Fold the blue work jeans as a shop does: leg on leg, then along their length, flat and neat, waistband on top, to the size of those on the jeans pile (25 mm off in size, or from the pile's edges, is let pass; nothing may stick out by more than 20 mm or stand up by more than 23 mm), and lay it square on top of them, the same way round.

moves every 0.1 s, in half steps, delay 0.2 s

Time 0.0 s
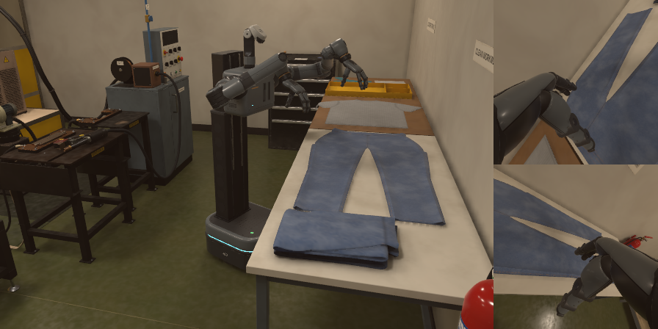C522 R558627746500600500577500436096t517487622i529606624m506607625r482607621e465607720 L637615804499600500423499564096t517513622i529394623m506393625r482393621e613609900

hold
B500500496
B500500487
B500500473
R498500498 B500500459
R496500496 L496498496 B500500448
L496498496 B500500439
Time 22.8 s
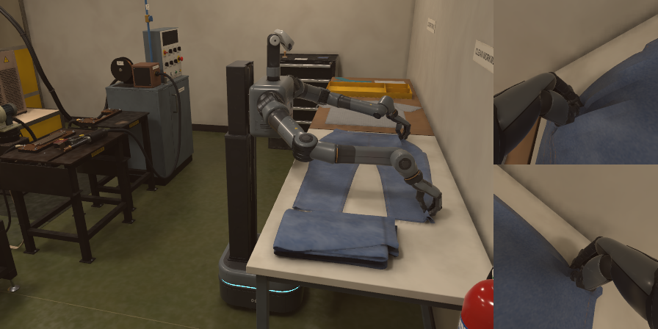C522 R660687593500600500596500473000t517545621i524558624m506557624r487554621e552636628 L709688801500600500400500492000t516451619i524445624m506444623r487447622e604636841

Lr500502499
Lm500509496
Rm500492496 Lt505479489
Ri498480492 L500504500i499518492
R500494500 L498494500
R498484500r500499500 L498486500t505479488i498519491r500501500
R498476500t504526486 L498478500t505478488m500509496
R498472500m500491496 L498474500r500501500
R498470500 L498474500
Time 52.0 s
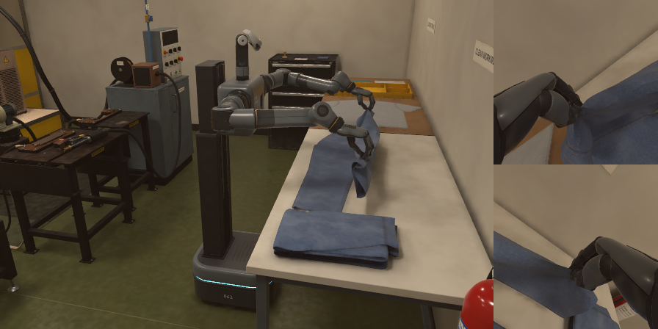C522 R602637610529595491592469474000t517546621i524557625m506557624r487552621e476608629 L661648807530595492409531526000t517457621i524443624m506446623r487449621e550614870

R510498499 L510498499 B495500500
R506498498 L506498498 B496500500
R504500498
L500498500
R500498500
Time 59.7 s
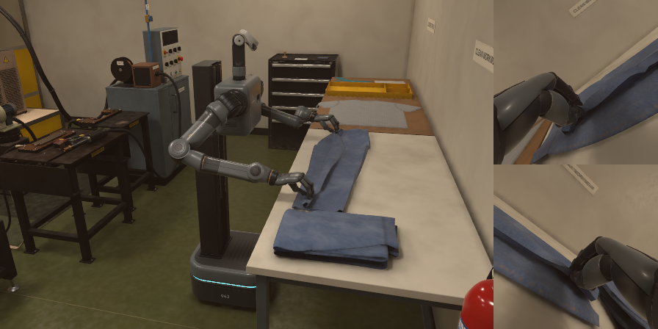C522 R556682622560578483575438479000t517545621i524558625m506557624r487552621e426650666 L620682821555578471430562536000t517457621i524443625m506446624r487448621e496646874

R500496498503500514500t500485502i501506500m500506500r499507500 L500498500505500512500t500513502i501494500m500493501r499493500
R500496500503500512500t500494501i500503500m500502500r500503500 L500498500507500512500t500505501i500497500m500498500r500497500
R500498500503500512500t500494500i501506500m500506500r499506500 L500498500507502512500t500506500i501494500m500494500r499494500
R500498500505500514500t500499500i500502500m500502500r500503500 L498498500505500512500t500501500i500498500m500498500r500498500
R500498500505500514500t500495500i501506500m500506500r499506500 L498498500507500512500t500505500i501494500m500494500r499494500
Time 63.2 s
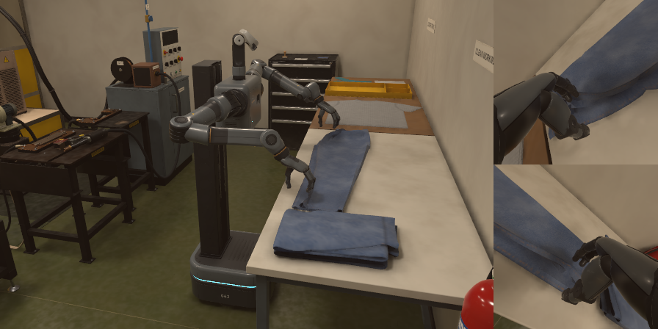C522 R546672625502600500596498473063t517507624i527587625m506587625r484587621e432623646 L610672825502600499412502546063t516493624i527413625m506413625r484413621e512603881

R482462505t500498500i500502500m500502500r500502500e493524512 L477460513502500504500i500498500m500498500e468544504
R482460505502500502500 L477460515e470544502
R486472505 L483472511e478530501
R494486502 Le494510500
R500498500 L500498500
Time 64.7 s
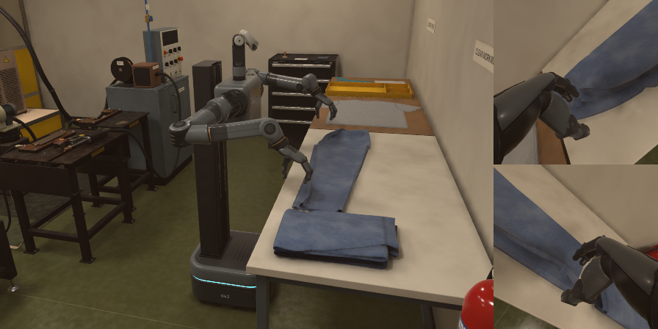C522 R544665625496600501596504473067t517505624i527589625m506589625r484589621e433626646 L608664832500600500409500542057t517490624i527417625m506416625r484417621e506614883

R510510495502500504500 L517506515500496500500t500496500i500505500m500505500r500505500
R510510495 L515506515500494500500t500496500m500505500
R510510495500500502500 L515506515500494500500t500496500i500505500m500505500r500505500
R510510495502500504500 L513506515500494500500t500496500m500505500
R512510495502500504500 L515506515500494500500t500496500i500505500m500505500r500505500
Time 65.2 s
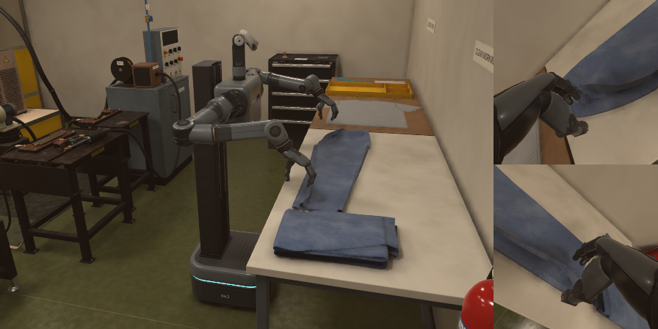C522 R546668623493600502596507473067t517505624i527589625m506589625r484589621e437624643 L612666836500600500407500537044t517484624i526424625m506424625r485424621e508613882

R512510495500500504500 L515508515500494500500t500496500m500504500
R510510497500500504500 L515508515500494500500t500495500i500505500m500505500r500505500
R510510497502500504500 L515506515500494498500t500495500
R510510495 L513506513500496498500t500495500i500505500m500505500r500505500
R510510495502500502500 L513506515500496500500t500495500
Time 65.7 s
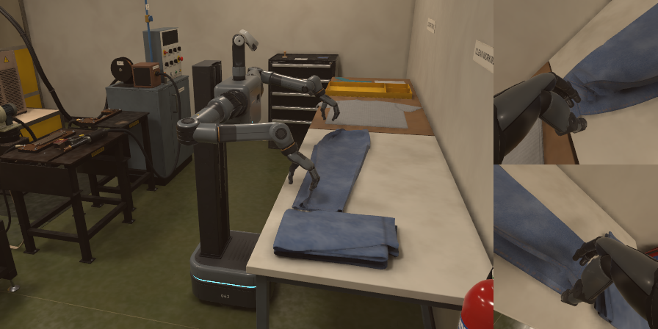C522 R549671622489599503596512473067t517505624i527589625m506589625r484589621e442621639 L616668840500600500405500532030t517478624i526431625m506431625r485431621e510612882

R510510495502500504500 L515506515500494500500t500495499m500501500r500505500
R510510495500500504500 L515506515500494500500t501485496i499508498m500504499
R510510497500500504500 L513506515500494500500t500496500i500503500m500503500
L508504508t500495499i500503499m500503499
R502500500 Lt501487496i499508498m500505499
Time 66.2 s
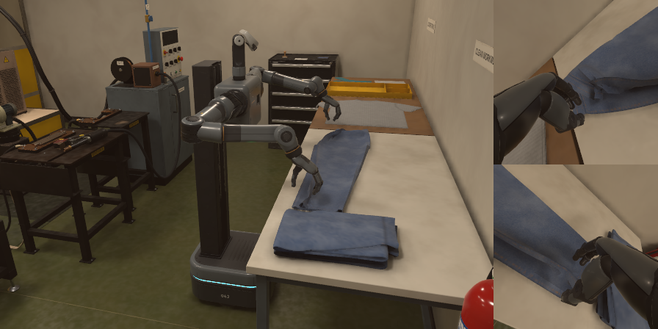C522 R552673621485599504595515473067t517505624i527589625m506589625r484589621e446618637 L620670844500600500404500527011t517466622i525439624m506436624r486437621e513610882

Lt500501500i500499500m500501500
Lt500497500i500502500m500502500
Lt499510503i500495502m500498501
hold
L502500498
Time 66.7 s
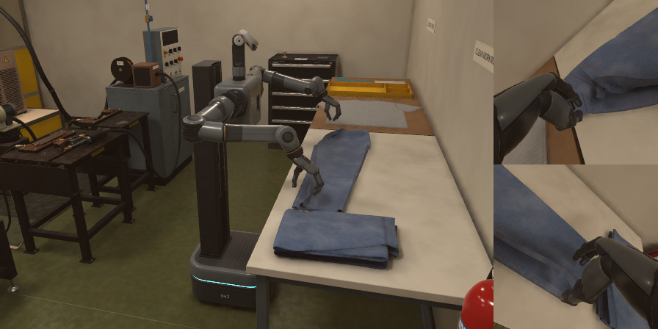C522 R552673621485599504595515473067t517505624i527589625m506589625r484589621e446618637 L620670844500600500404500527007t517463622i525441624m506439624r486437621e513610882

hold
L500500498i500499500
hold
hold
hold
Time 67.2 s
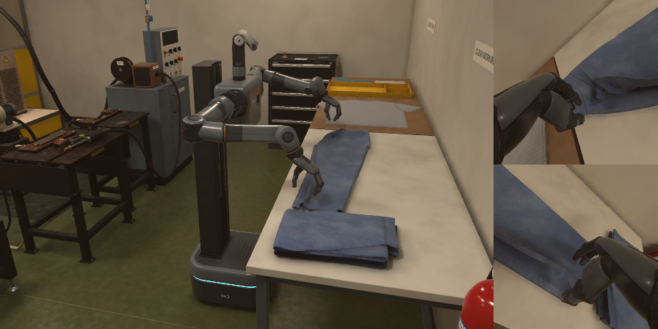C522 R552674621485599504595515473067t517505624i527589625m506589625r484589621e446618637 L620670844500600500404500527015t517469623i525437625m506438625r486437621e514610882

R502506502 L525502489t500498500i500501500m500501500r500501500e530472494
R504512504 L547502481t501494499i500504499r500503500e557444485
R506514502498500502500 L553504477t500499500i500501500
R506514502 L549504477t501495498i500503499m500502499r500503500
R504512504498500500500 L543504482t500500501i500501500m500502500
R502512504498500500500 L537504486t500498500m500501500r500502500
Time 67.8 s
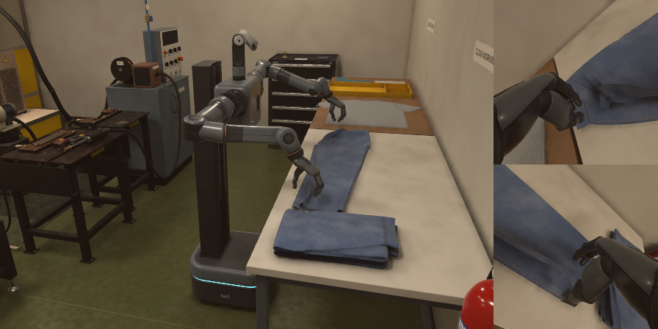C522 R553676621484599503595516473067t517505624i527589625m506589625r484589621e447617636 L630671840500600500404500527011t517466623i525439624m506439624r486440621e527596877

R502512502498498500500 L527506488t501489497i500506498m500503499
R502512502498498500500e504490498 L521508489t499500500i500501500m500500501
R502510502498500500500 L513510491t500493498i500503499m500502499
R500510504 L506510492t499505502i500497502m500501501
R500510504 L504514494t500499500i500499500m500501499
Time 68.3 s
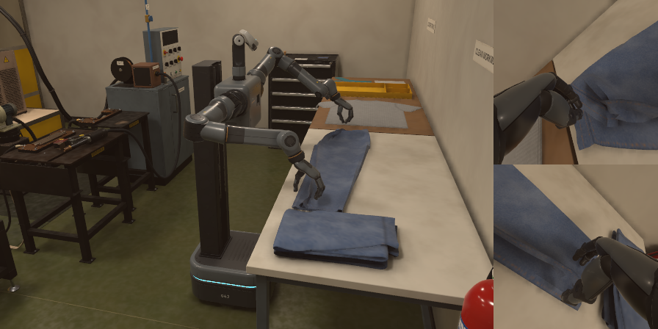C522 R554679622484599501595515474067t517505624i527589625m506589625r484589621e448615636 L638673836500600500404500527002t517460622i524443623m506441624r486442621e539581866

R500510502 L504516494t501492497i500505498m500503499
R500510500 L502518494t500503501i500501500m500500501
R500510500 L502520494m500499501
R500510502 L500522496i500498501
R500508502 L500522496
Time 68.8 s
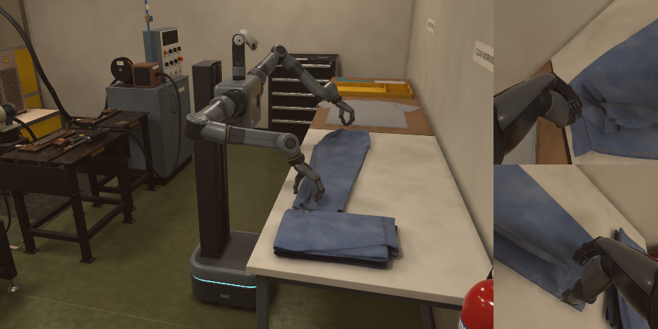C522 R554682622484599501595515473067t517505624i527589625m506589625r484589621e449616635 L639677834500600500404500527000t517460622i524444624m506443624r486442621e543580862

R500504500 L500514496
hold
R500500500
hold
L500502500
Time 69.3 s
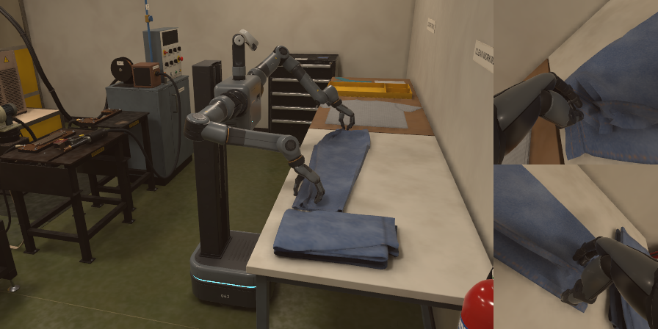C522 R554684622484599501595515473067t517505624i527589625m506589625r484589621e449616635 L639681833500600500404500527005t517464623i524442624m506442625r486442621e545581861

L500510500
L500516500
L500512500
hold
hold
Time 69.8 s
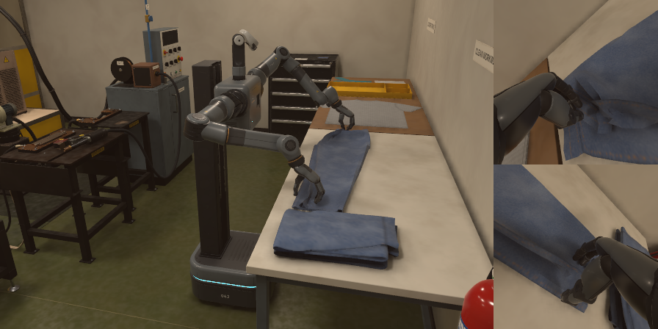C522 R554684623484599501595515473067t517505624i527589625m506589625r484589621e449616635 L639683833500600500404500527005t517464623i524442624m506442625r486442621e546583861

hold
L498504500
L500510502
L500508502
hold
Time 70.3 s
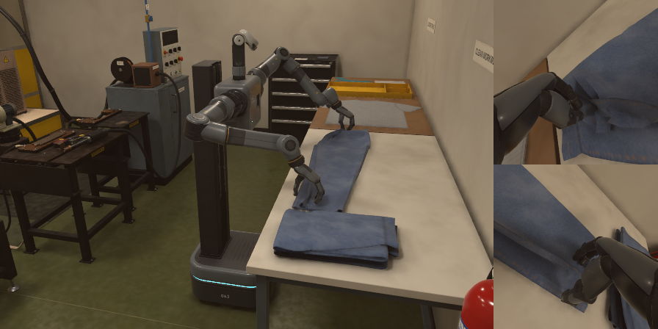C522 R554684623484599501595515473067t517505624i527589625m506589625r484589621e449616635 L639684833500600500404500527005t517464623i524442624m506442625r486442621e546583862

hold
hold
L500504500
L500508500
hold
hold
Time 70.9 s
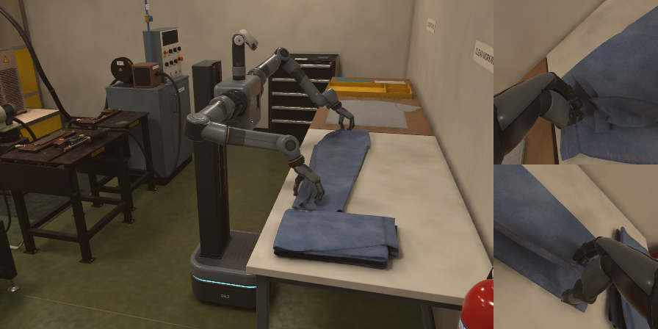C522 R554684623484599501595515473067t517505624i527589625m506589625r484589621e449616635 L639685833500600500404500527005t517464623i524442624m506442625r486442621e546584862

hold
L500502500e504496494
L500506500e504494492
Le502498496
hold
hold
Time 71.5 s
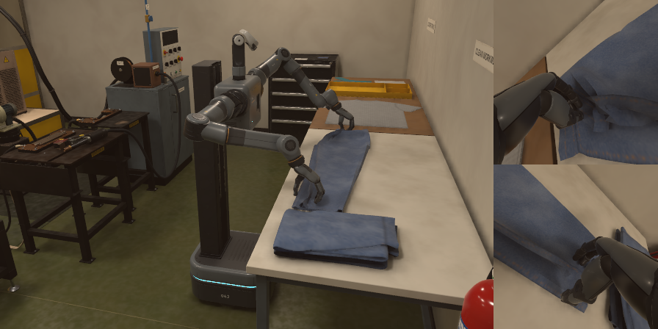C522 R554684623484599501595515473067t517505624i527589625m506589625r484589621e449616635 L639686833500600500404500527005t517464623i524442624m506442625r486442621e547584861

R500500500 L500502500
L500504500
hold
hold
hold
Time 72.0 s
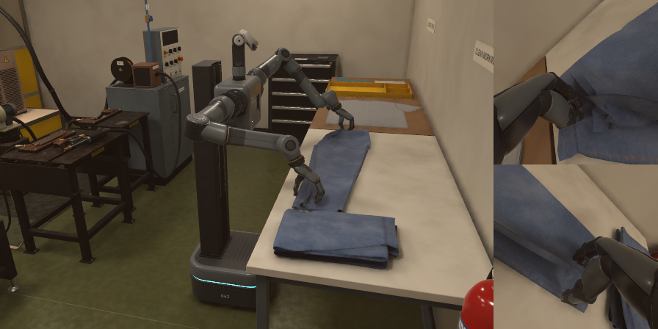C522 R554684623484599501595515473067t517505624i527589625m506589625r484589621e449616635 L639687833500600500404500527005t517464623i524442624m506442625r486442621e547584861

L500502500
L500506500
hold
hold
hold
R492500502 L500502506i500499501
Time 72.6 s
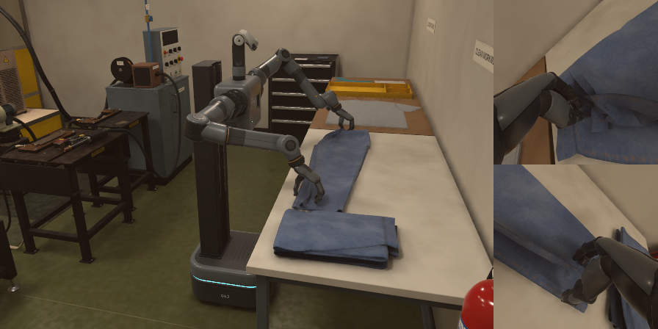C522 R554684623484599501595515473067t517505624i527589625m506589625r484589621e449616635 L639687833500600500404500527005t517464623i524443624m506442624r486442621e547585861

R484500505 L499502510
R480500507 L499502512m500501500
R478500505 L499502512
R480500505 L501502514
R482500503 L501502514
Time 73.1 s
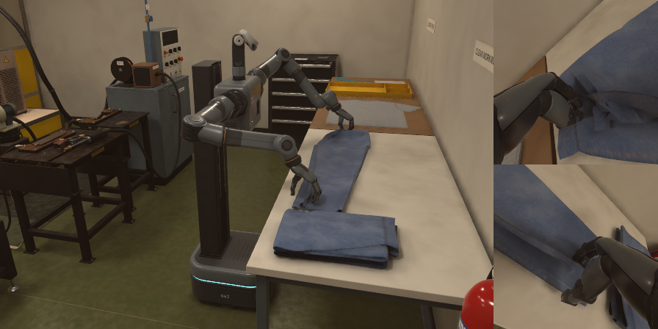C522 R550684623485599501595515473067t517505624i527589625m506589625r484589621e445618638 L639687835500600499404500527005t517464623i524442625m506443624r486442621e547584861

R482500503 L501502514
R482500505 L501502514
R482500505 L501502514m500499500
R484500503 L501502514i500501499
R484502505 L501502512
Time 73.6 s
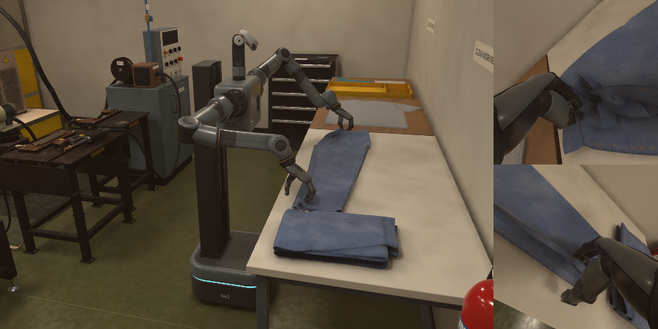C522 R545684624485599501595515473067t517505624i527589625m506589625r484589621e440621641 L639687838500600500404500527005t517464623i524442625m506443624r486442621e547583860

R486500505 L501502512t500501500
R484500503 L501502514m500499501
R484502503 L501500514i500499501
R486500503 L501502514
R486500503 L503502514
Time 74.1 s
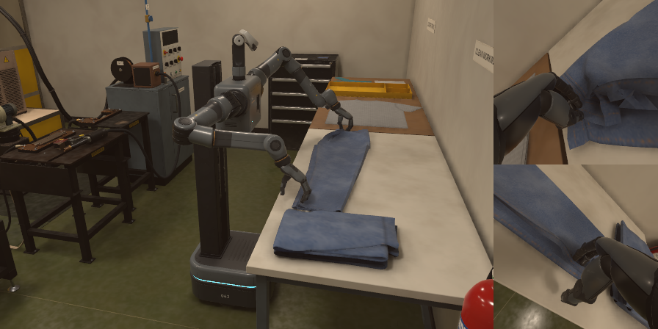C522 R540684625485599501595515473067t517505624i527589625m506589625r484589621e435622643 L639687841500600500404500527005t517463623i524443624m506442625r486442621e548582859

R486502503 L503502514t499502501
R486502501e489512511 L501502514
R488502501e487520513 L501502514
R488500503e491518512 L501500514
Re494512508 L501500510m500501500
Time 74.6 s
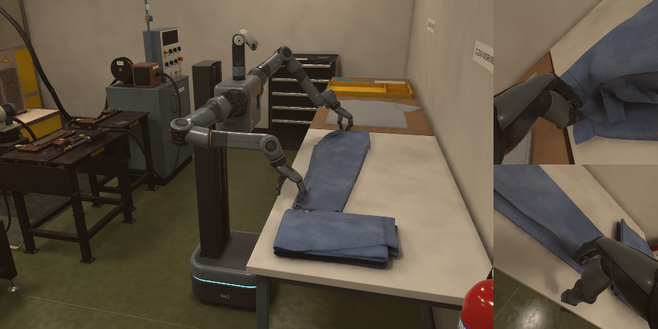C522 R536684626485599501595515473067t517505624i527589625m506589625r484589621e432625647 L640687845500600500404500527007t517465624i524442625m506442625r486442621e549581857

Lt500499500
hold
hold
R500492500 L502486498500504500500t500499499
R498482500 L502468496500506500500i500501499
R498480500 L502460494500508500500e502466470
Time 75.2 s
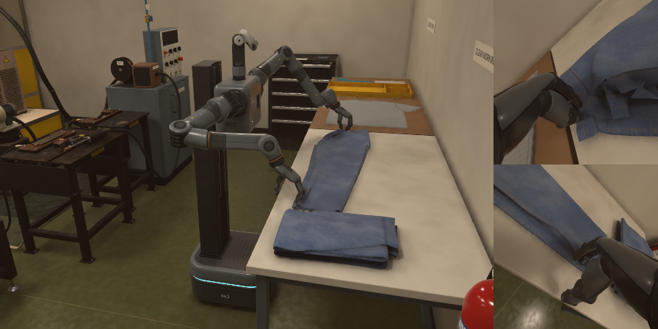C522 R535684626484599501595515474067t517505624i527589625m506589625r484589621e431626648 L640687846500600500404500527006t517465624i524442625m506443625r486442621e550579855

R498480500 L500464492500508500500e499474478
R500478500 L503468490500508500500i500499500e499478482
R500478502 L505470488500508500500e499484486
R502478502 L507472478500512500500e501488486
R502478500 L510474467500518502500e505492484
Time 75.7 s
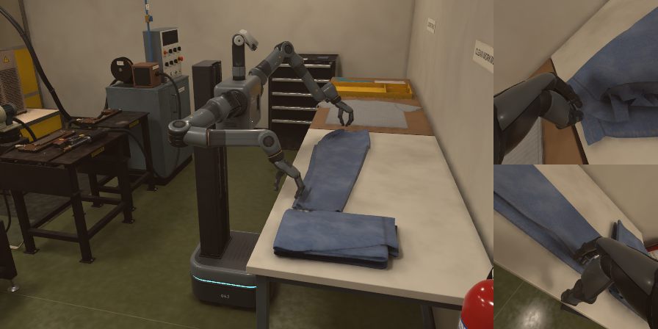C522 R535678626484599501595515474067t517505624i527589625m506589625r484589621e431626648 L640677844501600500406501534004t517464623i524443624m506443625r486442621e550572850

R506478502 L513476457500520502500e509496486
R508478502 L515480447500520500500e511500489
R510476505 L515484445500520500500e511504491
R512476507 L513490451500518500500e510508493
R512476507 L509500456500516500500e510514499
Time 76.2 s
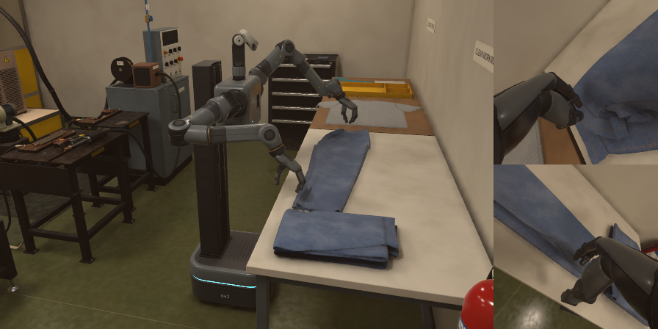C522 R537672627484599501595515474067t517505624i527589625m506589625r484589621e432625647 L644671833500600500413500550005t517464623i524442624m506443625r486442621e552571846

R512478507 L506508462500512500500e510518505
R508486504 L504518466498510500500e512522507
L504524470498512500500
L503528476500512500500
L501528484500510498500
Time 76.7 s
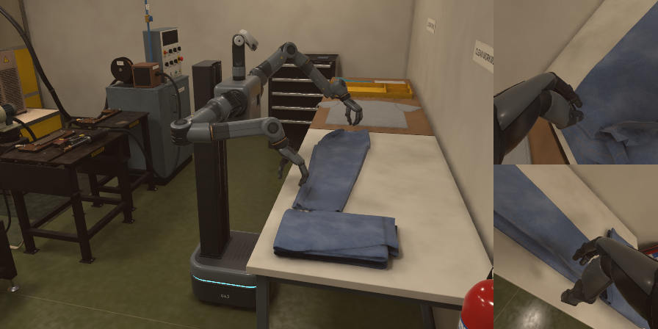C522 R539667628484599501595515474067t517505624i527589625m506589625r484589621e434624645 L646673822500600500420500561005t517464623i524442624m506443625r486442621e556576846

L498528494
L498528502
L494528504
L492528504
L490524505
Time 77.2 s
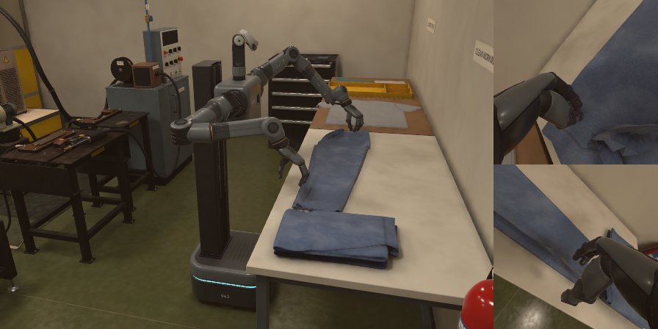C522 R539667628484599501595515474067t517505624i527589625m506589625r484589621e434624645 L646681819500600500424500565005t517464623i524442624m506443625r486442621e558581847

L490516507
L487508509
L485506511
L483504515
L481502519t500501501
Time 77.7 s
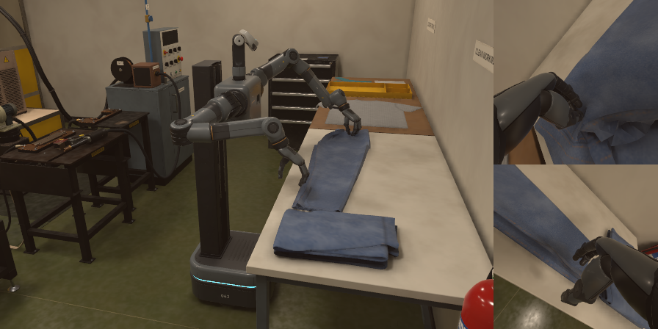C522 R539667628484599501595515474067t517505624i527589625m506589625r484589621e434624645 L643685821501600500424500565004t517463623i524442624m506443625r486442621e557583850

L479502523e487492511
L477504525m500500499
L477502525t500503500
L476502527500500502500t500503501
L477502525i500501501
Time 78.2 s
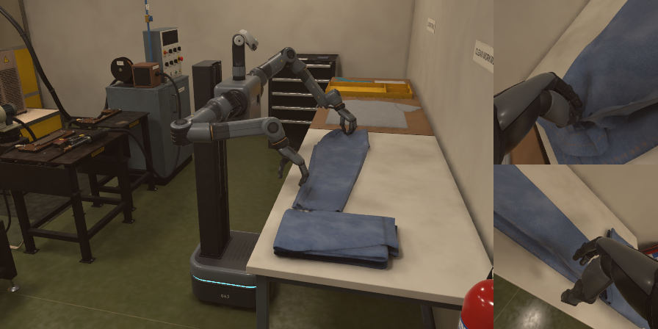C522 R539667628484599501595515474067t517505624i527589625m506589625r484589621e434624645 L637686827501600500424501565003t517462623i525442624m506443624r486442621e552582855

L479502523t499504501
L481502521
L481502519
L483502521i500501499
L485500519t500503500
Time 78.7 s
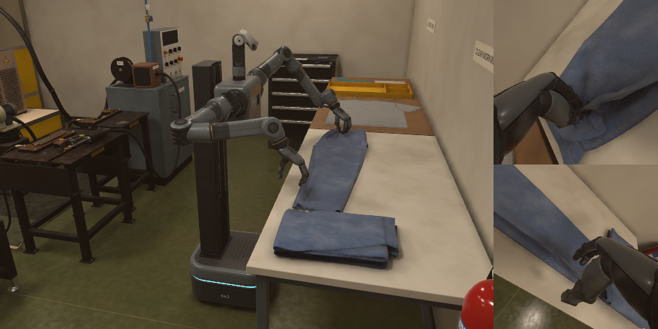C522 R539667628484599501595515474067t517505624i527589625m506589625r484589621e434624645 L632686832500600500424500565005t517464624i524442625m506443624r486442621e547581859

L483500517t500499500
L483502517i500502499
L485502517i500503499m500500501
L485502517
L487500517
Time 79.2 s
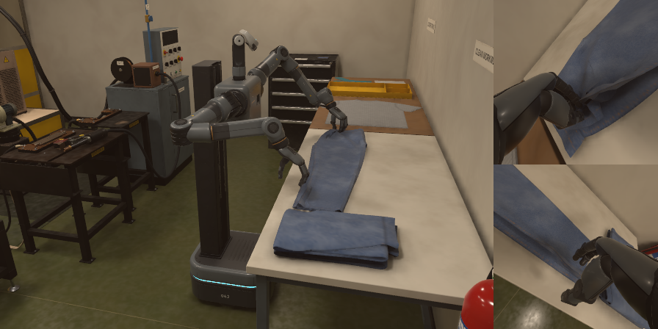C522 R539667628484599501595515474067t517505624i527589625m506589625r484589621e434624645 L627686837500600500424500565006t517465624i525442625m506442624r486442621e543581863

L489500515i500500501
L494500508i500499501
Li500499500
hold
hold
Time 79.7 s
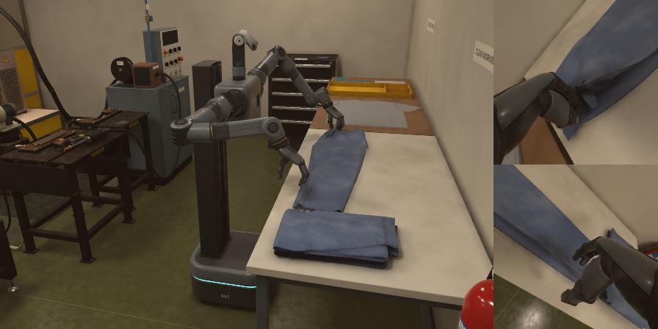C522 R539667628484599501595515474067t517505624i527589625m506589625r484589621e434624645 L624686841500600500424500565005t517464624i524443625m506442625r486442621e541581864

Lm500500499
R502502502
R506504502502502498500
R512506505506502496500e506514498
R516508507508504494500e512526499
R522512509508504494500e512532499
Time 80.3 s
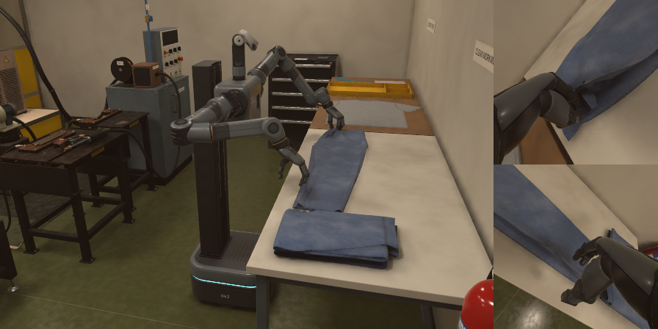C522 R540668629485599502595515473067t517505624i527589625m506589625r484589621e435625644 L624686841500600500424500565005t517464624i524442624m506442624r486442621e541581864

R525514511510504493500e516534499
R533516518513504491500e518538499
R541516524515502489500e526544498
R548516531517502489500e534550498
R556516539519502489500e542552498
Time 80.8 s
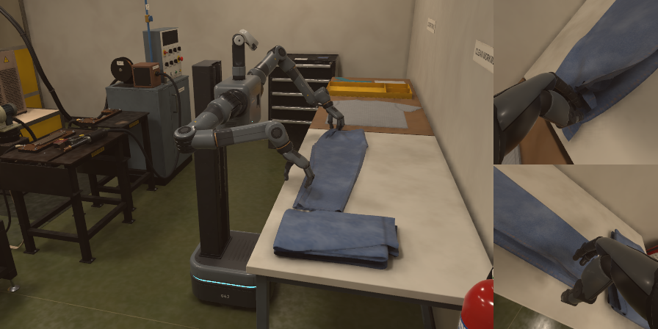C522 R548671633492599513595511471067t517505624i527589625m506589625r484589621e440635644 L624686841500600500424500565005t517464624i524442624m506442624r486442621e541581864

R563516548521498489500e548552497
R571514558521496489500e556554497
R578508569521496489500e566554500
R585502581523492489500e574550502
R589496595523490489500e582546503
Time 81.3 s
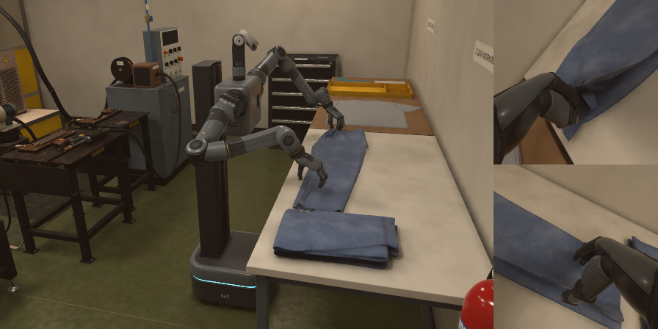C522 R565675646501595531596508474067t517505624i527589625m506589625r484589621e454649643 L624686841500600500424500565005t517464624i524442624m506442624r486442621e541581864

R592490609521486489500e590542505
R591484619519484491500e598534508
R589474631517480491500
R580468643513478491500
R569462650508476492500e611506518
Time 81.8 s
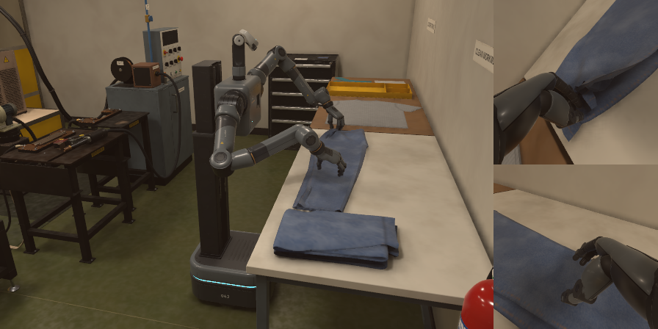C522 R589673675503587549599504487067t517505624i527589625m506589625r484589621e481659644 L624686841500600500424500565005t517464624i524442625m506442624r486442621e541581864

R559458658506474494500e613494521
R547458661502472494500e615484525
R533458660498472494500e610476530
R521460657494472494500e606466534
R507466653490474493500e598456536
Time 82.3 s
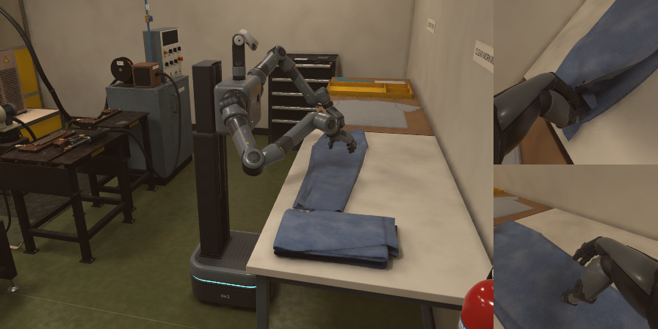C522 R605663717494585553599500512067t517505624i527589625m506589625r484589621e512656651 L624686841500600500424500565005t517464624i524442625m506442624r486442621e541581864

R496472644486474493500e592450537
R488480632484476493500e584446541
R481488617482478491500e574442540
R478494603480480491500e564440540
R475500591478482491500e558440543
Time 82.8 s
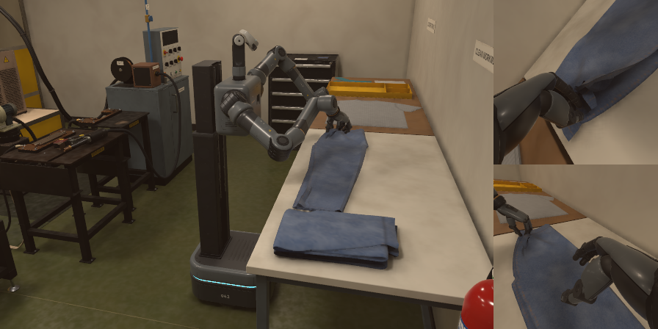C522 R605656755487591539593498536067t517505624i527589625m506589625r484589621e537642662 L625686841500600500424500565005t517464624i524442625m506442624r486442621e541581864

R475506579478484491500e550442543
R478510563479486489500e540446540
R481510551479488489500e532448536
R484512541480490491500e528448536
R488514531482492491500e520454527
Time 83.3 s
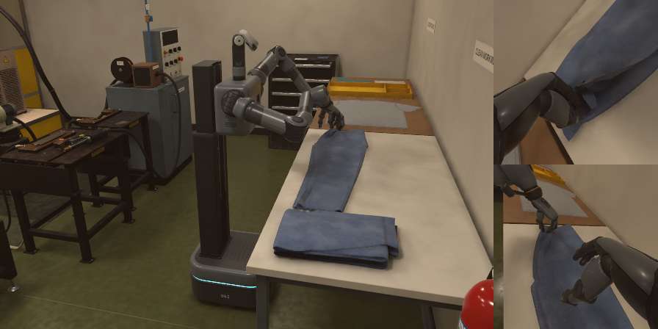C522 R600657776491598518586499550067t517505624i527589625m506589625r484589621e549626673 L624686841500600500424500565005t517464624i524442625m506442624r486442621e541581864

R491512523484494491500e516462527
R493510518488494493500e511472521
R495506512490496493500e509476519
R498504506492498496500e505480510
R498504504
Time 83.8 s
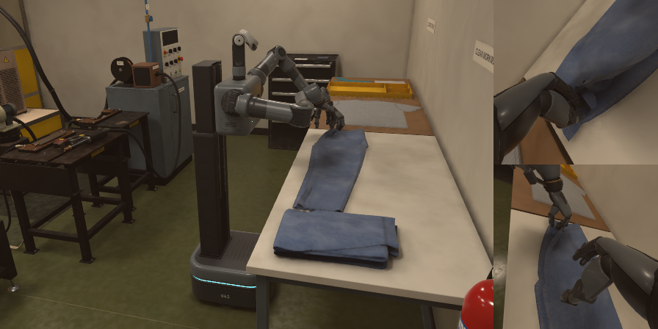C522 R597661783498600503583500556067t517505624i527589625m506589625r484589621e554616680 L624686841500600500424500565006t517464624i524442625m506442624r486442621e541581864

hold
R500500500500500498500
hold
hold
R503506512t500501500i500498500m500498500r500499500
